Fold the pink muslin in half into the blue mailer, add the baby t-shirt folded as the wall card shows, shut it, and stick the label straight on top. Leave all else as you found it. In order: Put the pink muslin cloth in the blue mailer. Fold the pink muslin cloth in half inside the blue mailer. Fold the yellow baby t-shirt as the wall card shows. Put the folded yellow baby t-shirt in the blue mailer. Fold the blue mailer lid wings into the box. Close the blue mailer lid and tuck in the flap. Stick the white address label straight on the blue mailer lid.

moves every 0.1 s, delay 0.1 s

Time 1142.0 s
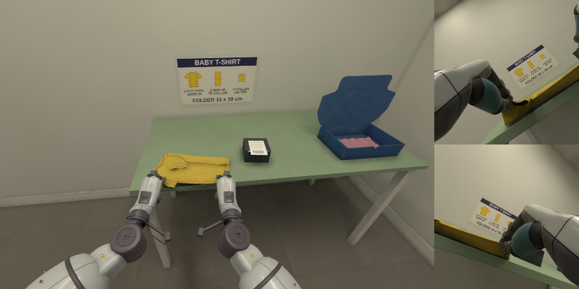C534 R504639389490553584507416554000t522552654i532566656m506564656e578657239 L446632383497554584493584446000t520452654i529436655m504440654e371626234 E495535

R501497504488500501500 L501491509488500502500
R500496505488500501500 L502491510488500502500
R500497504488500502500 L501492510488500502500e488476527
R501496504488500502500 L501493510488500501500e490476527
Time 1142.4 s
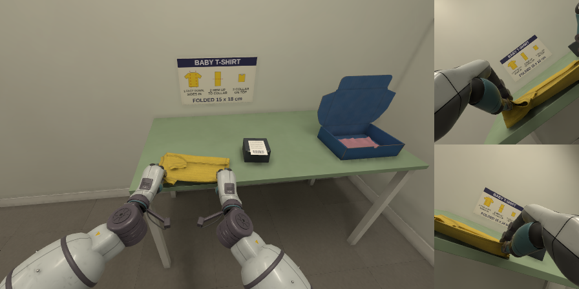C534 R504638390488566574509426567000t522552654i532566656m506564656e582654247 L446629386495567574491574433000t520451654i529436655m504440654e367618244 E495535

R501497505488500502500 L501494510488500501500
R501497506488500502500 L502493510488500501500
R501498505488500501500 L501495510488500502500
R501497505488500501500 L501495511488500502500
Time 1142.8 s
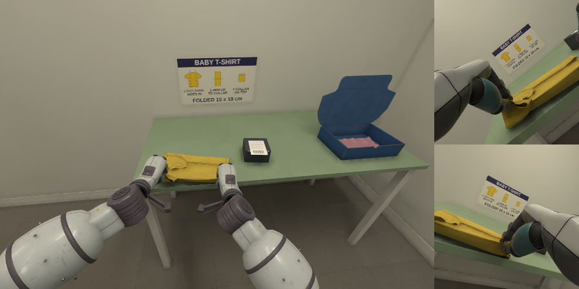C534 R505638391487577562510439578000t522552654i532567656m506564656e583652256 L447628390494578562490561422000t520451654i529436655m504440654e365610254 E495535

R501497505488500502500 L501496511488500502500
R501498505488500502500 L501495511488500501500
R501498505489500501500e500491521 L501496512488500501500e503482524
R500497505489500501500 L502496512488500501500e504482525
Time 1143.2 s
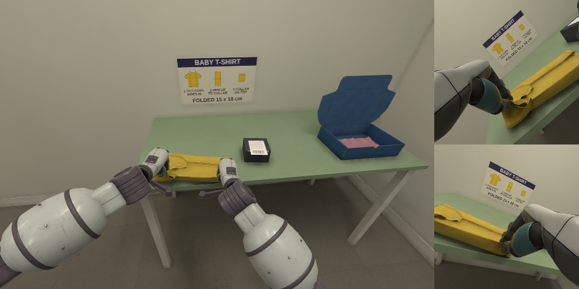C534 R505637393485586548511453587000t522553654i533567656m506564656e582649264 L447626394492588548489547412000t520451654i529436655m504440654e366603264 E495535

R501498506488500502500 L502497512488500502500e506484524
R501498506488500502500 L502497512489500502500m503510495e508486524
R501498506488500502500 L501496513489500502500
R501499505488500501500 L502497512488500501500
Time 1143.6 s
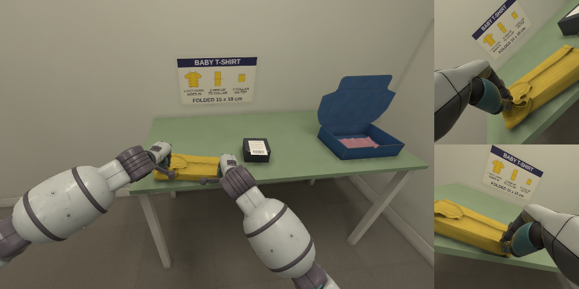C534 R505637394483593533512468594000t522553654i533567656m506564656e580645272 L448626399490594533487532406000t520451654i530436655m507439655e368597274 E495535

R501498506488500501500 L502497512488500501500
R501499506488500501500 L502499512488500501500
R501499507489500502500 L502499513489500502500
R501500506489500502500 L501499513489500502500
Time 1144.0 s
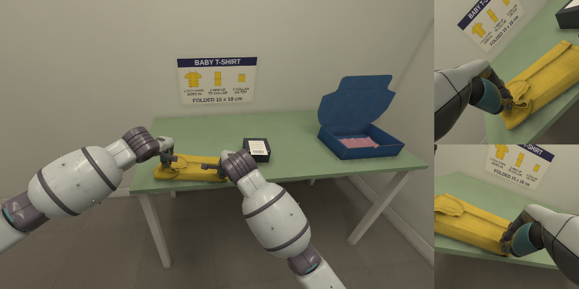C534 R505637396481597518513485598000t522553654i533567656m506564656e577641280 L448625403488598517487515402000t521451654i530436655m507438655e374592283 E495535

R501499506488500501500 L502500512489500502500
R501500506488500501500 L502501512489500501500
R501500507489500501500 L502502512490500501500
R501500507489500501500 L501502513490499502500
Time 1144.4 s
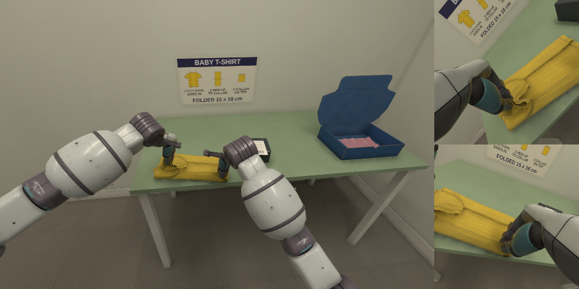C534 R506637398480598501513501599000t522553654i533567656m506564656e573637287 L449626407487599501486499401000t521451654i530436655m507438655e381588292 E495535

R501500507488500501500e494485520 L501504513490499502500
R500500507488500501500e501482522 L502504513490500502500
R501501507489500501500e507480523 L502505513489500502500
R501502507489500501500e503482520 L502505513489500502500
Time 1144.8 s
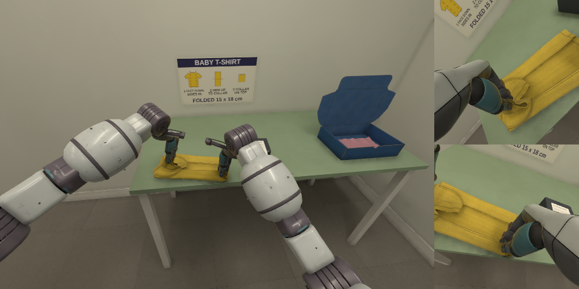C534 R506637400478596485512518598000t522553654i533567656m506564656e573630296 L449628412484598486487484402000t521451654i530436655m507438655e390585301 E495535

R502501507488500501500 L502506513490500501500
R501501507488500502500 L502507512490500501500
R501501507489500501500e497483518 L501508512490500502500
R501502507489500501500e504479520 L502507512490500502500
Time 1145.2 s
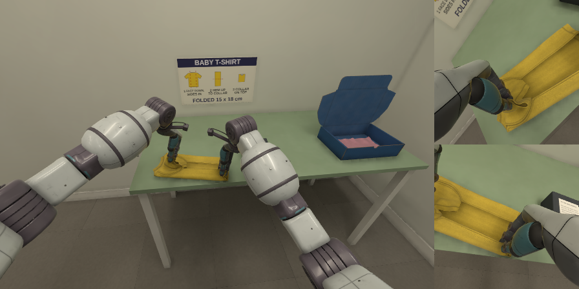C534 R506638402477593471512533594000t521553654i533567656m506564656e571626302 L450630416483595472487470405000t521451654i530436655m507438655e398582306 E495535

R502502508489500501500e501479519 L502510512491500502500
R501504507489500501500e494483516 L502511512491500502500
R500504506489499501500e493484514 L501513511491500502500
R500504505491499501500e496484514 L501511510492500501500
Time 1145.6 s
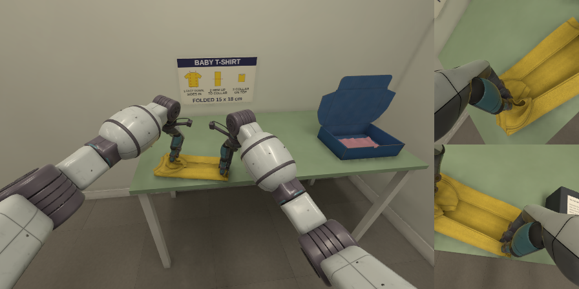C534 R506639404476586454511549586000t521553654i533567656m506564656e569616311 L451635421481589458488455411000t521451654i530436655m507438655e414576316 E495535

R501502505493500501500e500485511 L501509507495500501500
R501501503495500500500e502488509 L501506505497500501500
R500500501 L500503503498500501500
hold
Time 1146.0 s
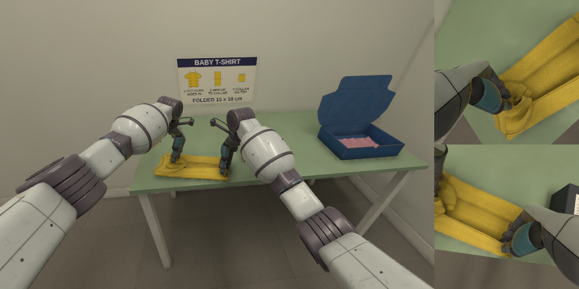C534 R506639405476582447510556582000t521553654i533567656m506564656e569611314 L451638423480586452489450414000t521451654i530436655m507438655e422574319 E495535

hold
hold
hold
hold
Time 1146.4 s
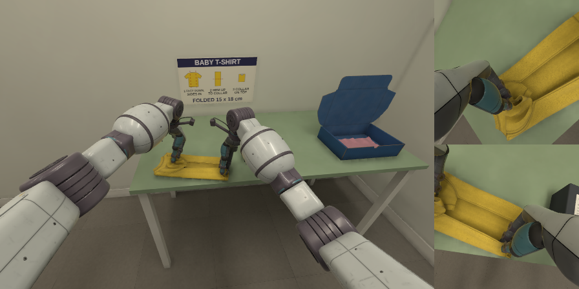C534 R506639405476582448510556582000t521553654i533567656m506564656e569611314 L451638423480585452489449415000t521451654i530436655m507438655e423574319 E495535

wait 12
R500500501 L500500501501500500500
L500500503
R500500501 L500500504501500500500
L501499506502500500500
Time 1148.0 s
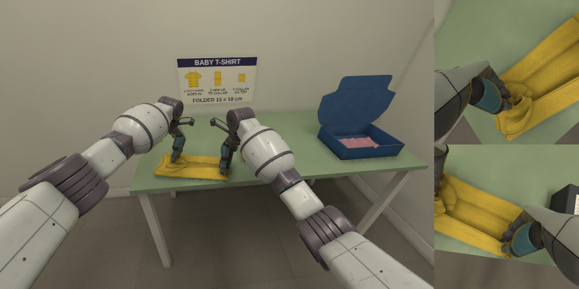C534 R507639406476582448510556582000t521553654i533567656m506564656e569611315 L451638424480586453489450414000t521451654i530437655m507438655e424574320 E495535

R501500501 L501500507
R500500501 L501500508502501500500
R500500502500501500500 L501499508503501500500
R500501501 L501499507503500500500
